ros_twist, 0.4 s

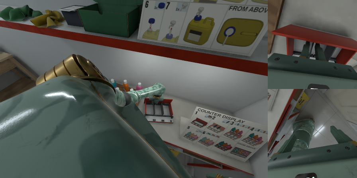R 326 -249 187, 0 0 -100, 0 -100 0, 110. L 427 300 81, 0 -1 -100, 80 -60 1, 18. Base. Head 57 51. Camera 54 63 791, 34 52 -78, 84 -55 0

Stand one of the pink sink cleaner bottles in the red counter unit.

right_twist: {linear: {x: 0.000, y: 0.000, z: 0.000}, angular: {x: 0.00, y: 0.00, z: 0.00}}
right_gripper: {position: 0.110}
left_twist: {linear: {x: -0.070, y: 0.037, z: 0.102}, angular: {x: 0.00, y: -0.01, z: -0.31}}
left_gripper: {position: 0.018}
cmd_vel: {linear: {x: 0.000, y: 0.000}, angular: {z: 0.000}}
head: {pan: 0.00, tilt: 0.00}
